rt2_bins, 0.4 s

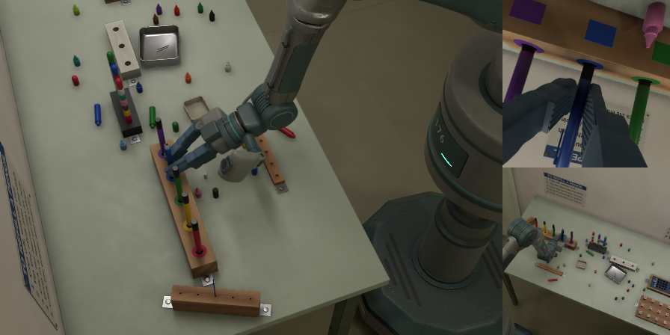R 740 -69 85, 89 9 -44, -10 100 0, 12. Base. Camera 755 701 1217, -13 -54 -83, -97 24 -1

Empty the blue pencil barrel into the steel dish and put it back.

0 128 127 155 128 128 128 255 128 128 128
